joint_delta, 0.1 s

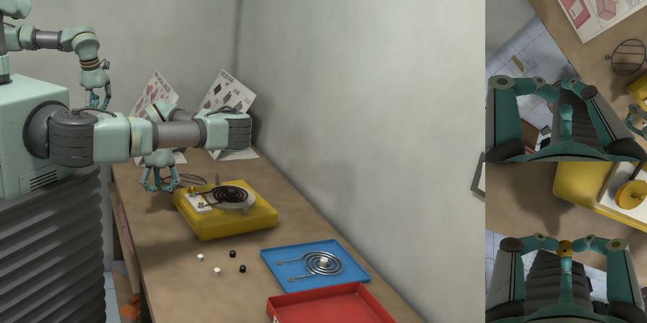R joints 86 34 -97 117 -128 100 6, 423 -124 83, 0 0 -100, -68 -73 0, 20, tips 0 -21 132, 14 9 132, -14 9 131. L joints 105 44 -95 106 -123 102 -14, 536 217 239, 26 0 -97, 68 -71 18, 10, tips 0 -1 147, 16 -9 108, -17 -9 108. Torso joints 357. Base. Camera -585 -945 756, 81 44 -40, 50 -86 8

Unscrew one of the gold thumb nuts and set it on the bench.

R418438531467420532794485t500508496i492494495m508495495 Lt500500500i500500500m500500500 B500500500
